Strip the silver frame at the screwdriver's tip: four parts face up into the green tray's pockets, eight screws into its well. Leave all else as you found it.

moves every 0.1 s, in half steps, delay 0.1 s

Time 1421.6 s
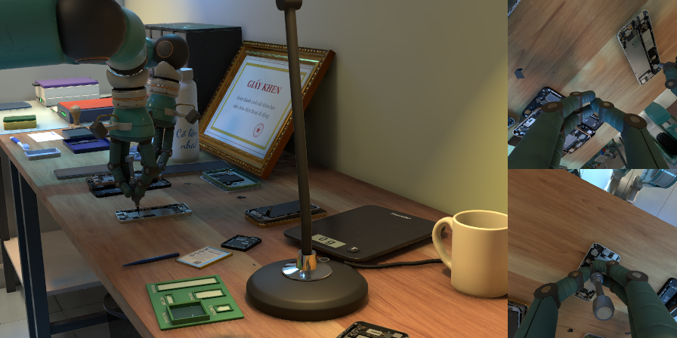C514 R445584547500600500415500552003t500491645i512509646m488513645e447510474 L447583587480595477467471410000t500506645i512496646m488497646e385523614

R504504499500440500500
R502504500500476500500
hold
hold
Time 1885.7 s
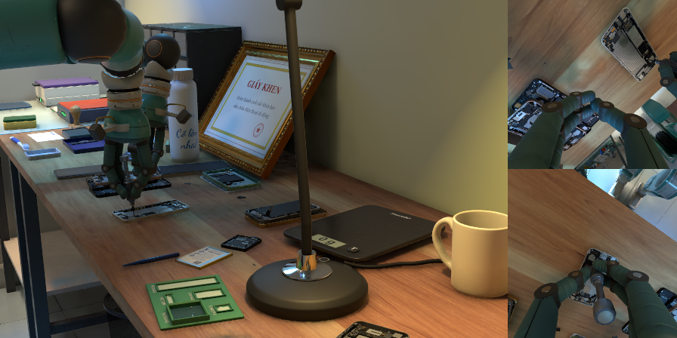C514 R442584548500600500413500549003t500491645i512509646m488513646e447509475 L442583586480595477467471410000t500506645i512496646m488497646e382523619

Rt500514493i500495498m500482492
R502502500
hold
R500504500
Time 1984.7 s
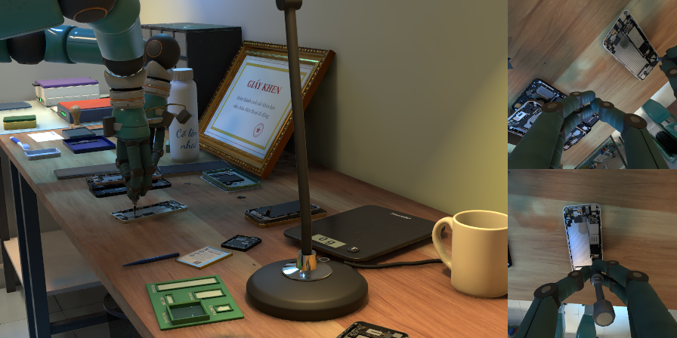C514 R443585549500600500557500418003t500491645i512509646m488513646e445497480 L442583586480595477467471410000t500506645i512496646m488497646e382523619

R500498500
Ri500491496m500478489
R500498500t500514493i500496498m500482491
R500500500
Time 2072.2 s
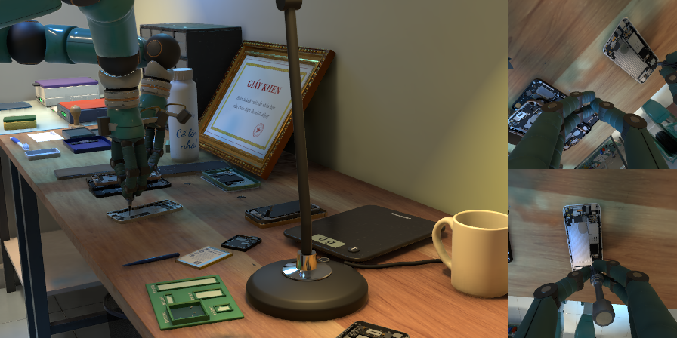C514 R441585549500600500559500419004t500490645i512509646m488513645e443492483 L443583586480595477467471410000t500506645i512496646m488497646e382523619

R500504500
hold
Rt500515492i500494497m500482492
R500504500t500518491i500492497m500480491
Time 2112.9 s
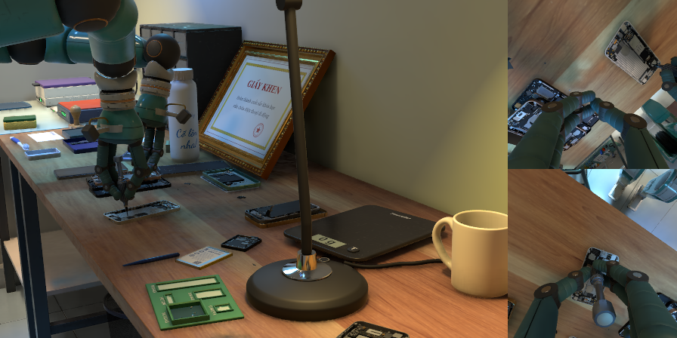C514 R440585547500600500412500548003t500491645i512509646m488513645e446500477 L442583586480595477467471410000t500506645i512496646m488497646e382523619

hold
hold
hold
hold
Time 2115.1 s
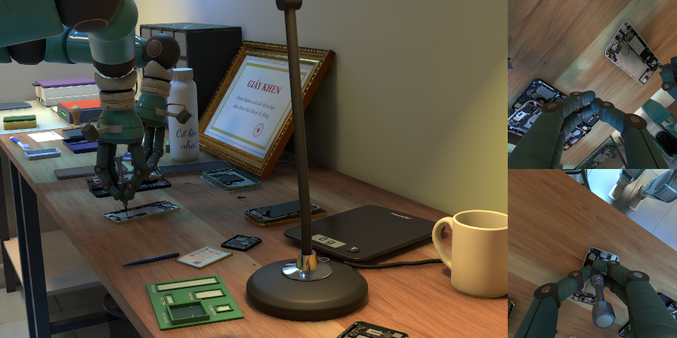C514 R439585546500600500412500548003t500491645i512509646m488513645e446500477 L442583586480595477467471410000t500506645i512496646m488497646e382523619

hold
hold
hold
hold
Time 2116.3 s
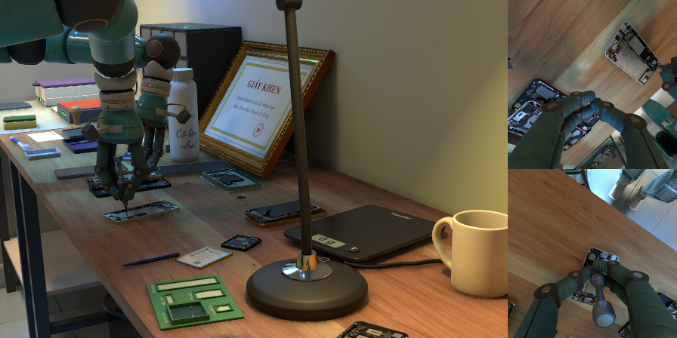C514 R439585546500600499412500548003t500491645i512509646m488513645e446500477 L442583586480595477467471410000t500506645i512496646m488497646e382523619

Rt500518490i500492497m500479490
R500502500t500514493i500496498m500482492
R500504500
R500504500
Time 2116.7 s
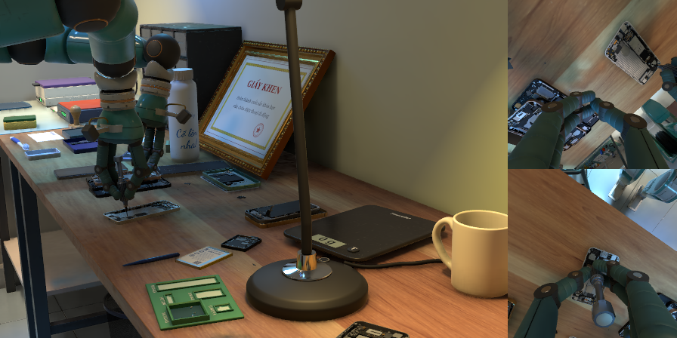C514 R439585546500600500412500548004t500490645i512509646m488513645e446500477 L442583586480595477467471410000t500506645i512496646m488497646e382523619

Rt500517492i500493498m500481492
R500506500t500519490i500492497m500479490
Rt500521489i500490496m500478489
hold
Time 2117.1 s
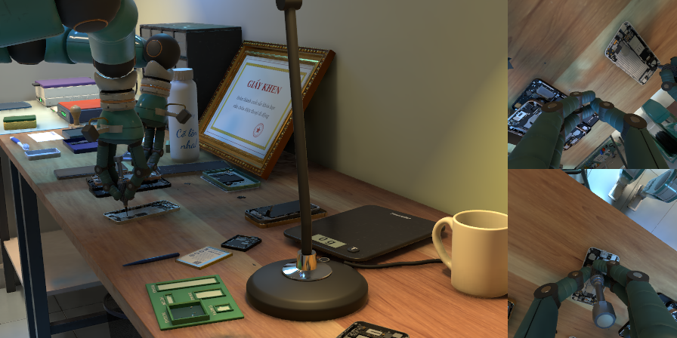C514 R439585547500600500412500548003t500491645i512509646m488513645e446500477 L442583586480595477467471410000t500506645i512496646m488497646e382523619

hold
hold
hold
hold
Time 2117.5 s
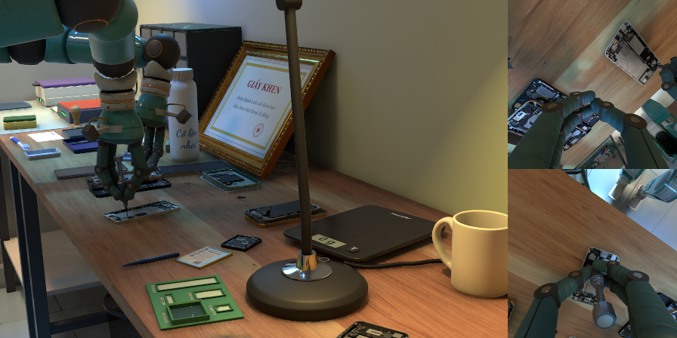C514 R439585547500600500412500548003t500491645i512509646m488513645e446500477 L442583586480595477467471410000t500506645i512496646m488497646e382523619

hold
hold
hold
hold
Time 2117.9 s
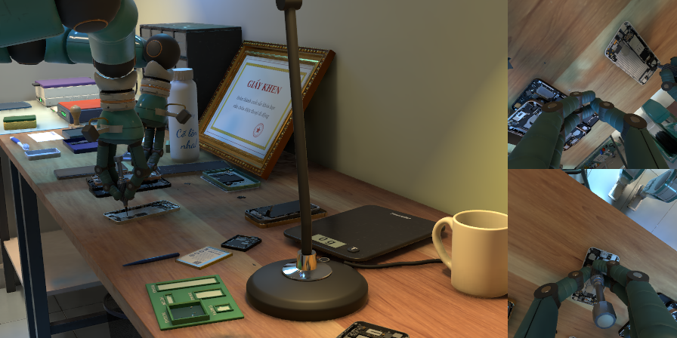C514 R439585547500600500412500548003t500491645i512509646m488513645e446500477 L442583586480595477467471410000t500506645i512496646m488497646e382523619

hold
hold
hold
R500500498
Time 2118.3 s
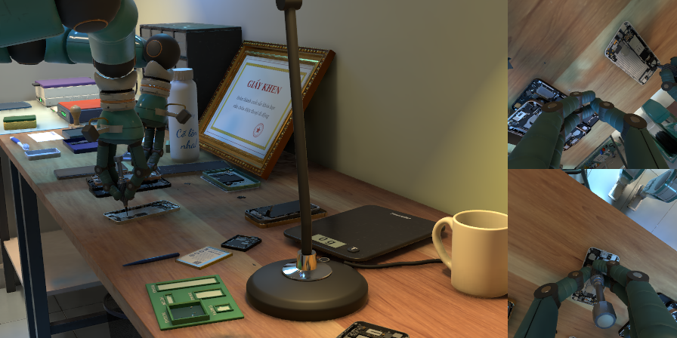C514 R440585547500600500412500548003t500491645i512509646m488513645e446500477 L442583586480595477467471410000t500506645i512496646m488497646e382523619

R498498498
R498498500
Rt500515492i500495498m500481491
R500500502t500514493i500496499m500482492
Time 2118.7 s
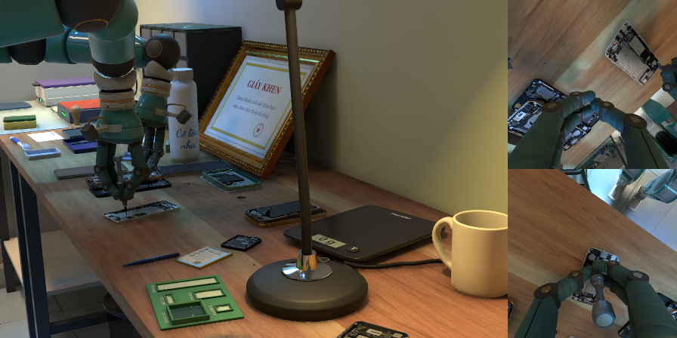C514 R439585546500600499412500548003t500491645i512509646m488513645e446500477 L443583586480595477467471410000t500506645i512496646m488497646e382523619

R500502500
R500504500
R500504500
hold
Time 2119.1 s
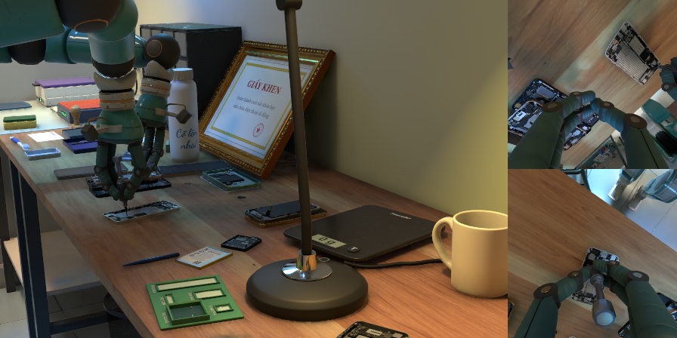C514 R439585547500600500412500548004t500490645i512509646m488513645e446500477 L442583586480595477467471410000t500506645i512496646m488497646e382523619

Rt500517491i500493497m500481491
Rt500519490i500491496m500479490
Rt500521489i500490496m500478489
hold
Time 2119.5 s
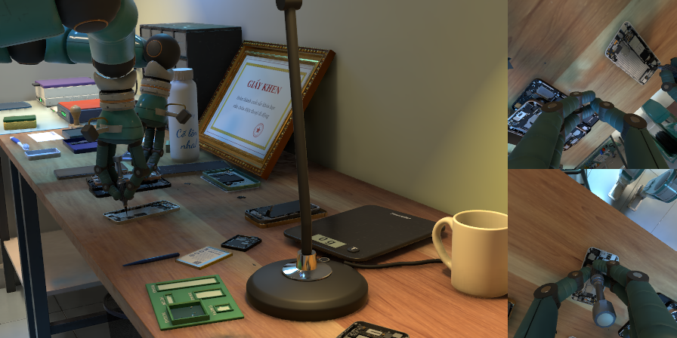C514 R439585547500600500412500548003t500491645i512509646m488513645e446500477 L442583586480595477467471410000t500506645i512496646m488497646e382523619

hold
hold
hold
hold
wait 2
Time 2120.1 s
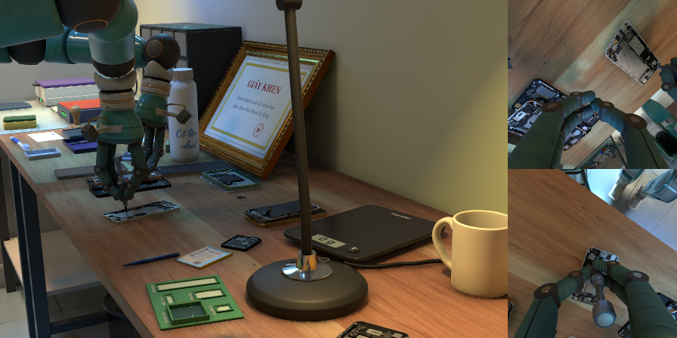C514 R439585547500600500412500548003t500491645i512509646m488513645e446500477 L442583586480595477467471410000t500506645i512496646m488497646e382523619

hold
hold
hold
R502504498500470500500e500498498
R502504498500438500500
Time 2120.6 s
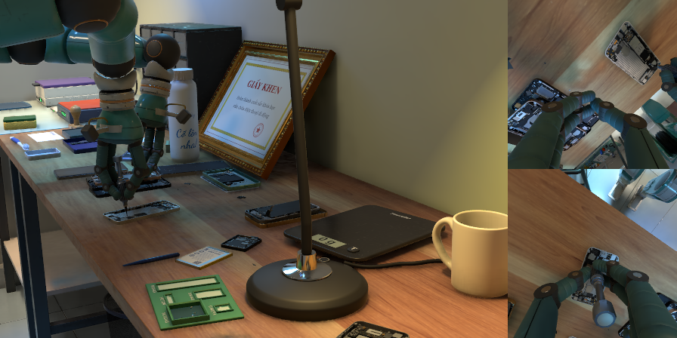C514 R439585547500600500411500546003t500491645i512509646m488513645e446500477 L442583586480595477467471410000t500506645i512496646m488497646e382523619

R502504500500414500500
R502504500498402500500e502510500
R502504500498396500500
R502504502498394500500e501506504
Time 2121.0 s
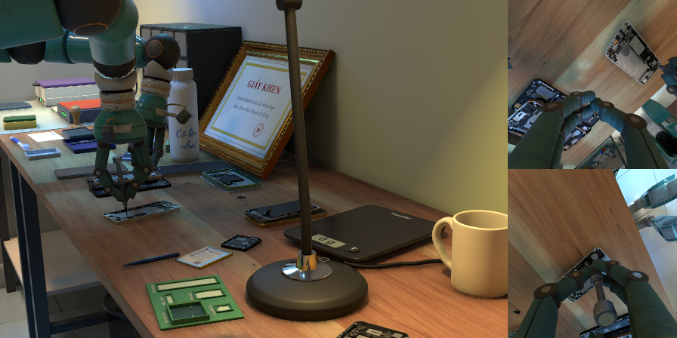C514 R440585547500600500400500493003t500491645i512509646m488513645e446501477 L442583586480595477467471410000t500506645i512496646m488497646e382523619

R502504502498394500500
R500504502500394500500e500504502
R500504502500394500500
R500504502498402500500
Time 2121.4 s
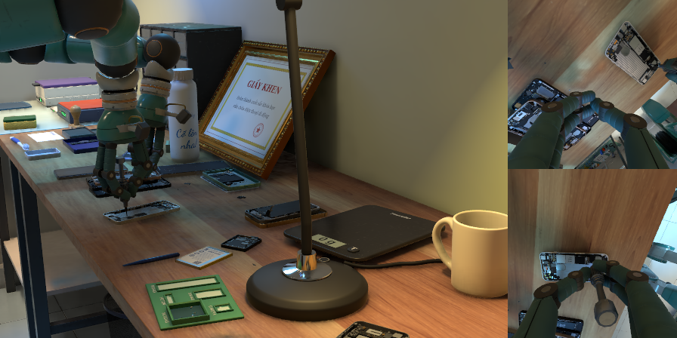C514 R440585547500600500433500425003t500491645i512509646m488513645e446502477 L442583586480595477467471410000t500506645i512496646m488497646e382523619

R500506502498438500500
R500504500500476500500
hold
hold
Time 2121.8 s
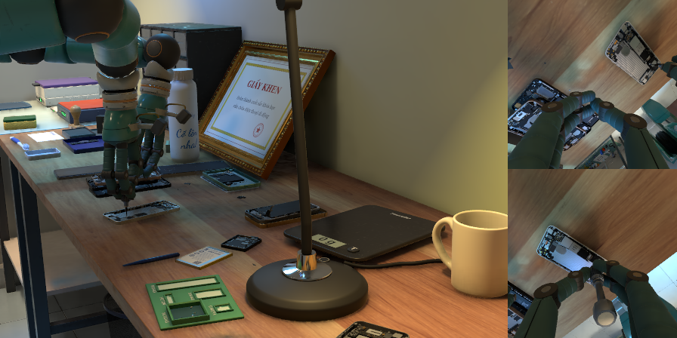C514 R440585548500600500474500403003t500491645i512509646m488513645e446503477 L442583586480595477467471410000t500506645i512496646m488497646e382523619

hold
hold
hold
hold
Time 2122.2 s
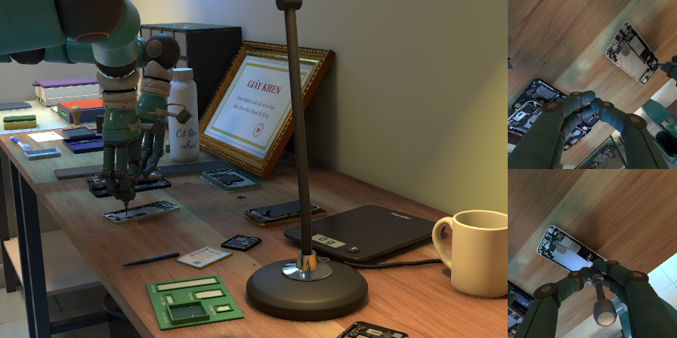C514 R440585548500600500475500403003t500491645i512509646m488513645e446503477 L442583586480595477467471410000t500506645i512496646m488497646e382523619

hold
hold
hold
hold
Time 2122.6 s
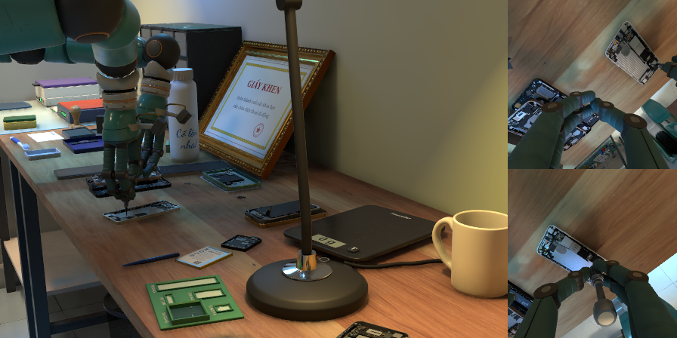C514 R440585548500600500475500403003t500491645i512509646m488513645e446503477 L442583586480595477467471410000t500506645i512496646m488497646e382523619

hold
R500502500
R500498500
hold
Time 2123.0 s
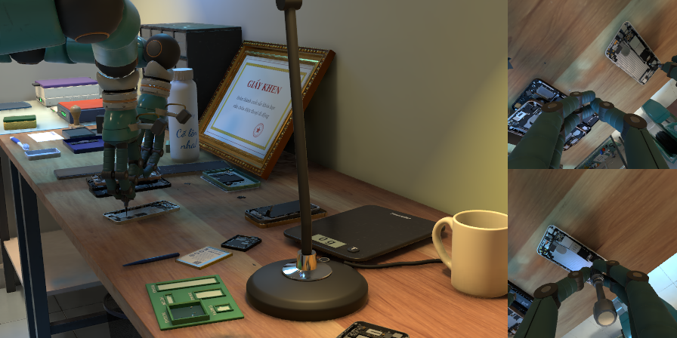C514 R440585548500600500475500403003t500491645i512509646m488513645e447503477 L442583586480595477467471410000t500506645i512496646m488497646e382523619

R500500498t500518491i500492497m500480491
R500502498t500514493i500495498m500483492
hold
R500504500
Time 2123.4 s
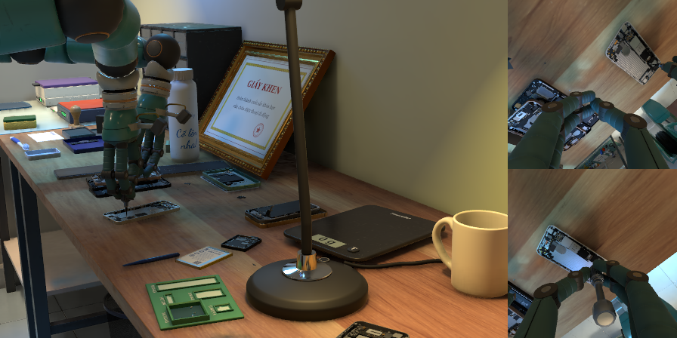C514 R440585547500600500475500403004t500490645i512509646m488513645e447503477 L443583586480595477467471410000t500506645i512496646m488497646e382523619

R500506500
Rt500516492m500482492
Rt500518491i500492497m500480491
Rt500520490i500491496m500479490
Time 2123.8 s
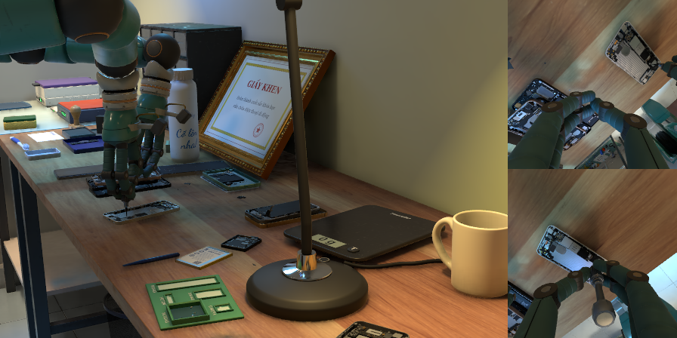C514 R440585548500600500475500403003t500490645i512509646m488513645e447503477 L442583586480595477467471410000t500506645i512496646m488497646e382523619

Rt500521489i500490496m500478490
hold
hold
hold
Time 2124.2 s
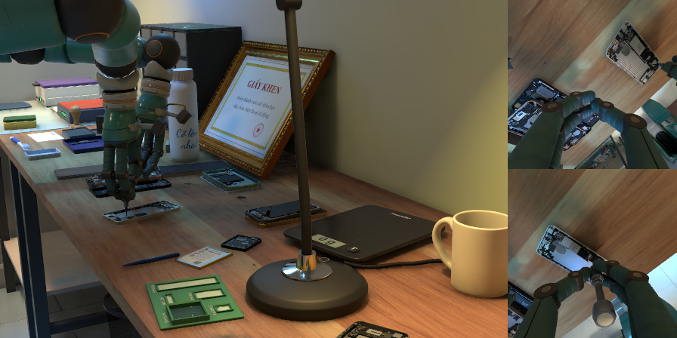C514 R440585548500600500475500403003t500491645i512509646m488513645e447503477 L442583586480595477467471410000t500506645i512496646m488497646e382523619

hold
hold
hold
hold
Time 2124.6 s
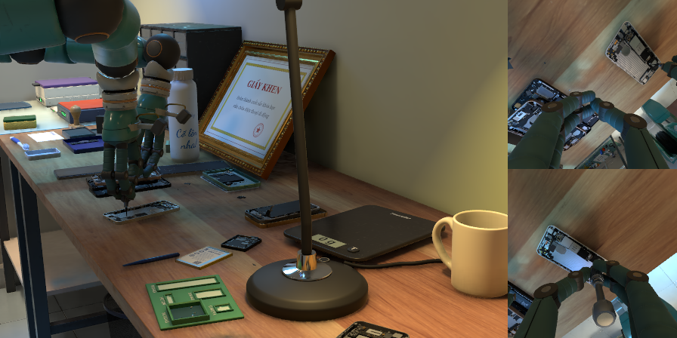C514 R440585548500600500475500403003t500491645i512509646m488513645e447503477 L442583586480595477467471410000t500506645i512496646m488497646e382523619

hold
hold
R500504500
R500502500
R500498500
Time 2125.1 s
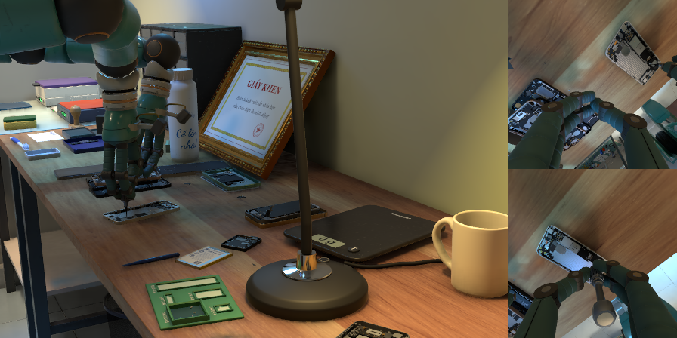C514 R440585548500600500475500403003t500491645i512509646m488513645e447503477 L442583586480595477467471410000t500506645i512496646m488497646e382523619

hold
R502498500t500518491i500492497m500479491
R502500500t500514494i500495498m500482493
R500502500
R500504500t500514493
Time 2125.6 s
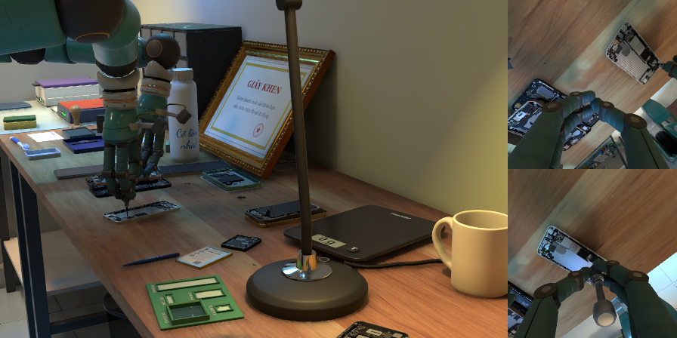C514 R440585547500600500475500403004t500490645i512509646m488513646e447503476 L443583586480595477467471410000t500506645i512496646m488497646e382523619

R500504500t500515493m500483492
Rt500516492i500494498m500482492
Rt500518491i500492497m500480491
Rt500520489i500490496m500479490
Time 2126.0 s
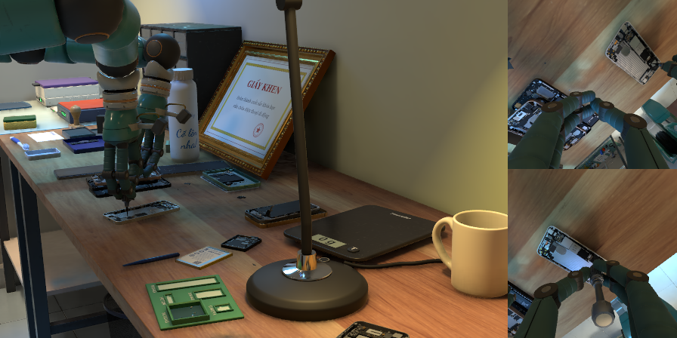C514 R441585547500600500475500403004t500490645i512509646m488513646e447503476 L442583586480595477467471410000t500506645i512496646m488497646e382523619

Rt500521488i500490495m500478489
hold
R500504500
hold
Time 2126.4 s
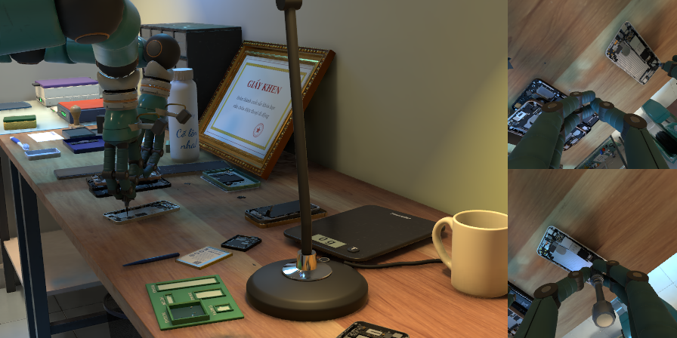C514 R440585547500600500475500403003t500491645i512509646m488513646e447503476 L442583586480595477467471410000t500506645i512496646m488497646e382523619

hold
hold
hold
hold
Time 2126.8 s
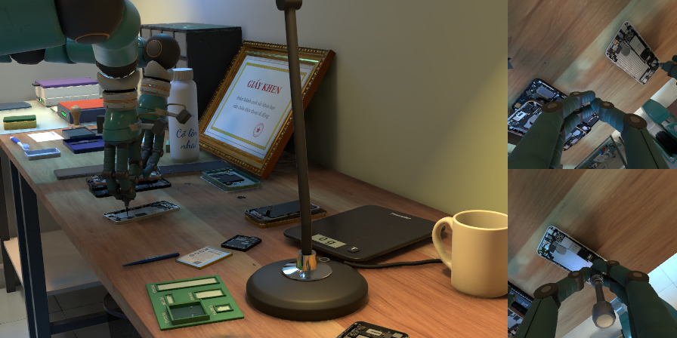C514 R440585547500600500475500403003t500491645i512509646m488513646e447503476 L442583586480595477467471410000t500506645i512496646m488497646e382523619

hold
hold
R500500500
R500498500
Re499494504
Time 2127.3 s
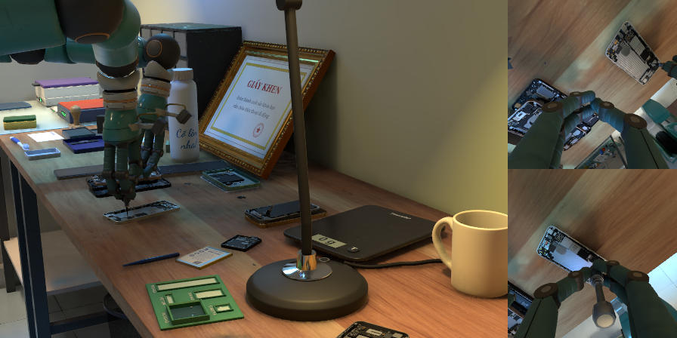C514 R440585547500600500475500403003t500491645i512509646m488513646e447503477 L443583586480595477467471410000t500506645i512496646m488497646e382523619

Rt500515493i500494498m500482492
R498500500t500514493i500495498
R498504500
R500504500
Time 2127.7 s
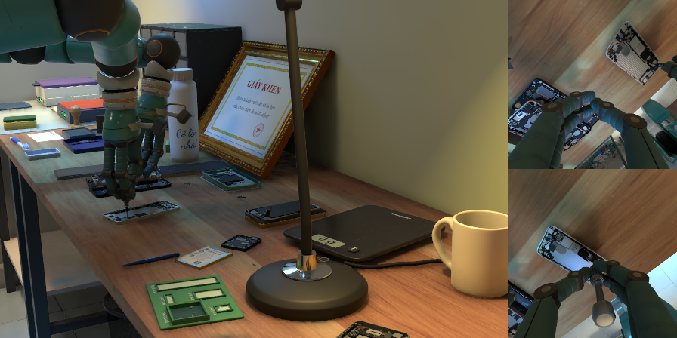C514 R440585548500600500475500403004t500490645i512509646m488513646e446503477 L443583586480595477467471410000t500506645i512496646m488497646e382523619

R500504500t500516493i500494498
Rt500518491i500492497m500480491
Rt500520489i500491496m500479489
Rt500521489i500490496m500478489
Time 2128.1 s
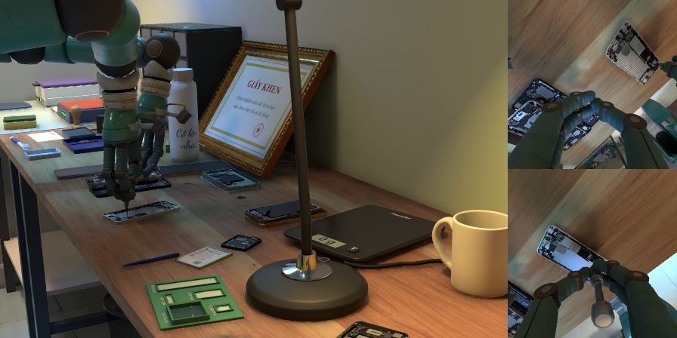C514 R440585548500600500475500403003t500490645i512509646m488513645e446503477 L442583586480595477467471410000t500506645i512496646m488497646e382523619

hold
hold
hold
hold
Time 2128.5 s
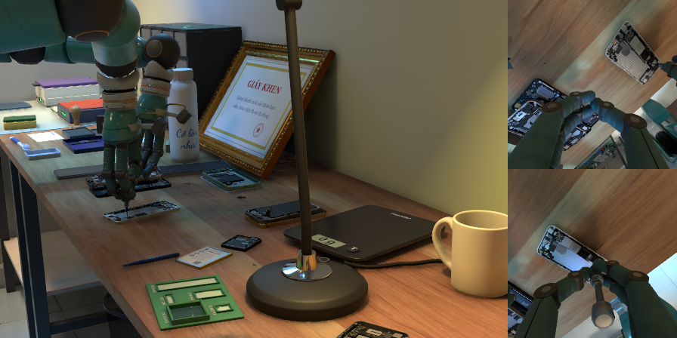C514 R440585548500600500475500403003t500491645i512509646m488513645e446503477 L442583586480595477467471410000t500506645i512496646m488497646e382523619

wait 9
R500502498
R500500498
R500496500
R500492500t500515492i500495498m500482492
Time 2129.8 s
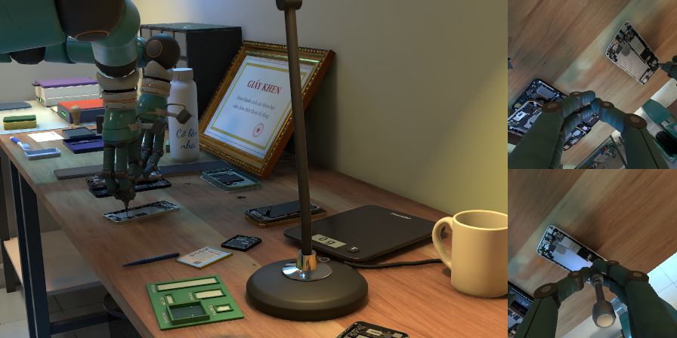C514 R440585547500600500475500403003t500491645i512509646m488513645e446503477 L443583586480595477467471410000t500506645i512496646m488497646e382523619

R500488500t500514493i500496498m500483492
R500488500500506500500
R500492500500542500500i500495498
R502496498500580500500e498488500
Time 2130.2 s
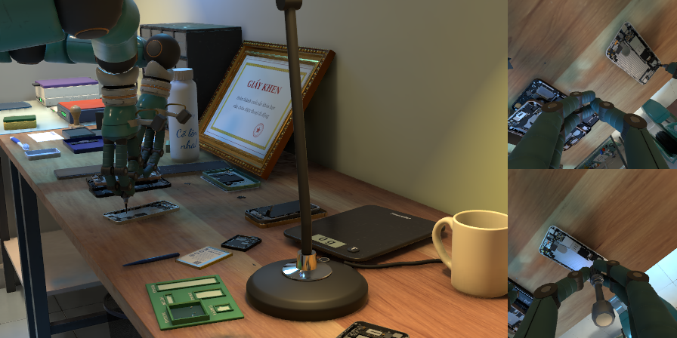C514 R440583547500600500470500405004t500490645i512509646m488513645e446502476 L443583586480595477467471410000t500506645i512496646m488497646e382523619

R501498496500600500500
R499498496500602500500t500517492i500493498m500481492
R497502496500602502500t500519490i500491496m500479490e498492502
R497502496500602500500t500521489i500490496m500478490
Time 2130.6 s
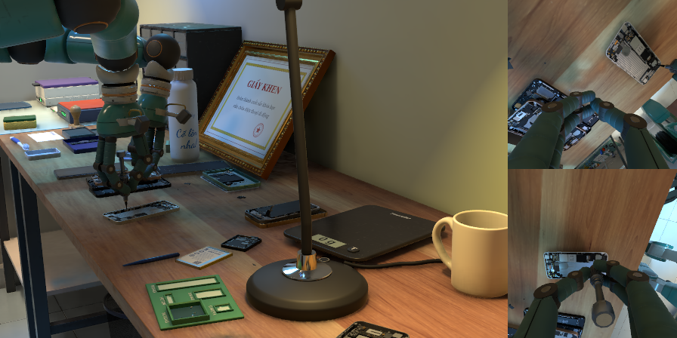C514 R440582547500600500415500448004t500490645i512509646m488513646e446500476 L443583586480595477467471410000t500506645i512496646m488497646e382523619

R498500498500604500500m500478489
R498498498500604500500e498492502
R498500498502604500500
R496500501502602500500
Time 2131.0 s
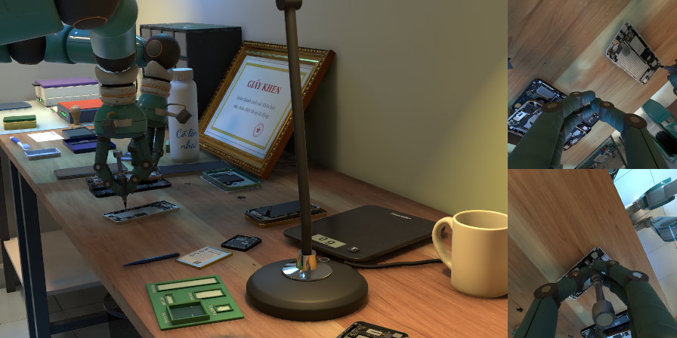C514 R440582546500600499402500522003t500491645i512509646m488513645e446498476 L443583586480595477467471410000t500506645i512496646m488497646e382523619

R496500501500602500500e497488507
R496500501500604500500
R496498503500604500500
R496500501500602500500e499492504
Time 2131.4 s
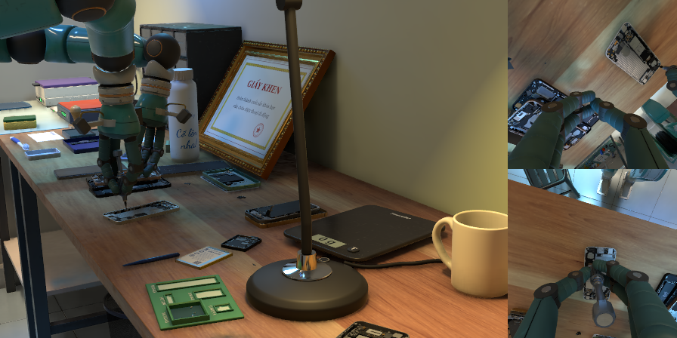C514 R439582546500600500444500583003t500491645i512509646m488513645e445496477 L443583586480595477467471410000t500506645i512496646m488497646e382523619

R498500502502602500500
R498500502502596500500e497490507
R498500502500562500500
hold
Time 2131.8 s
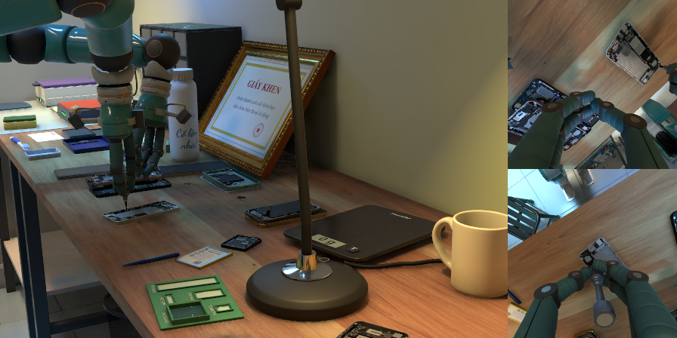C514 R438583547500600500505500600003t500491645i512509646m488513645e445495478 L442583586480595477467471410000t500506645i512496646m488497646e382523619

Rt500518490i500492496m500479490
Rt500514493i500495498m500482492
hold
hold
hold
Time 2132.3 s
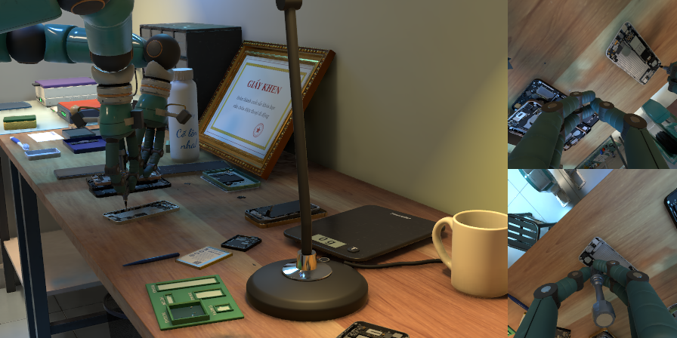C514 R438582547500600500515500599004t500490645i512509646m488513646e445494479 L443583586480595477467471410000t500506645i512496646m488497646e382523618

hold
hold
hold
R500500500500502500500
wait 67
R500500502500542500500
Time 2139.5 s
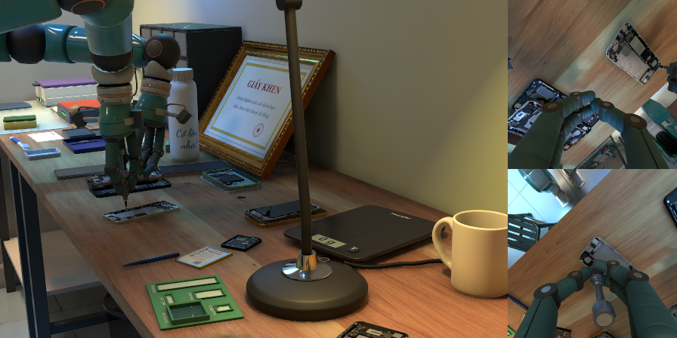C514 R438582547500600499516500599004t500490645i512509646m488513646e445494479 L443583586480595477467471410000t500506645i512496646m488497646e382523618

R501500504502586500500e495490505
R499500504502604500500t500515493i500494498
R499498504500606500500t500518492i500492497m500480491e495488509
R501498504500606500500t500520490i500490496m500478490
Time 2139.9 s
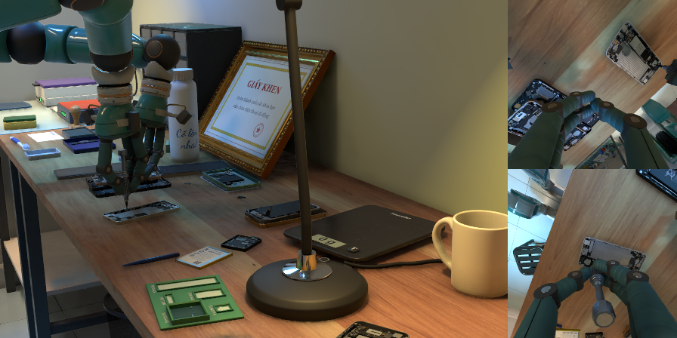C514 R438583547500600500568500573004t500490645i512509646m488513646e444492480 L443583586480595477467471410000t500506645i512496646m488497646e382523619

R503500504502606500500t500521489i500490495m500478489e495486507
R503498504502606500500
R503498504502606500500e495488507
R502502500500606502500e495486505
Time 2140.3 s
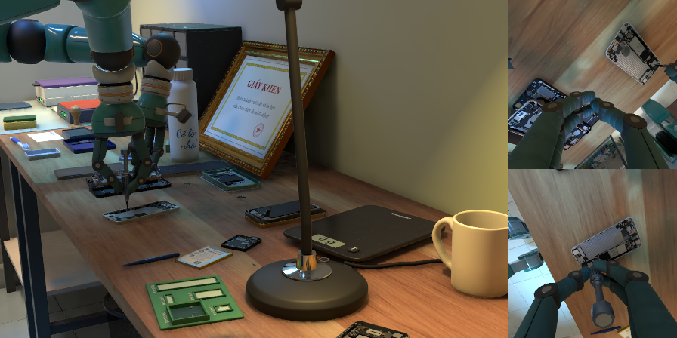C514 R439582548500600500599500513003t500491645i512509646m488513646e443490481 L443582586480595477467471410000t500506645i512496646m488497646e382523619

R504500499500606502500
R504498501502606500500
R504502499500598500500e493486509
R502506500500562500500
